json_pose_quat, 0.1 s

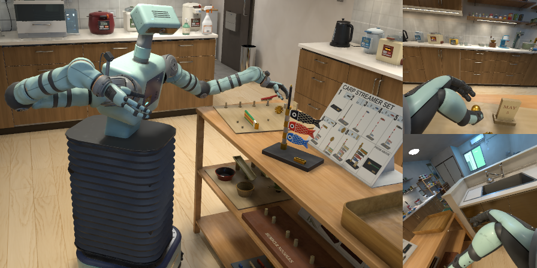R 296 -477 343, 72 57 -39, 53 -82 -21, 81, tips 13 -10 103, 18 89 104, 3 90 105. L 625 589 85, 62 -42 -66, -57 -82 0, 30, tips 13 -18 105, 20 -61 105, 5 -61 106. Base. Camera 748 -1523 732, -24 89 -39, 96 27 3
{"right": {"position": [0.296, -0.477, 0.343], "rotation": [0.238, -0.815, -0.179, -0.496], "gripper": 0.081, "thumb": [0.013, -0.010, 0.103], "index": [0.018, 0.089, 0.104], "middle": [0.003, 0.090, 0.105]}, "left": {"position": [0.625, 0.589, 0.085], "rotation": [0.121, 0.871, -0.270, 0.392], "gripper": 0.030, "thumb": [0.013, -0.018, 0.105], "index": [0.020, -0.061, 0.105], "middle": [0.005, -0.061, 0.106]}, "base": [0.000, 0.000, 0.000]}

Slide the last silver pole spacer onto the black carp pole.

{"right": {"rotation": [0.238, -0.816, -0.179, -0.496]}, "left": {"position": [0.609, 0.636, 0.074], "rotation": [0.127, 0.867, -0.277, 0.394]}}
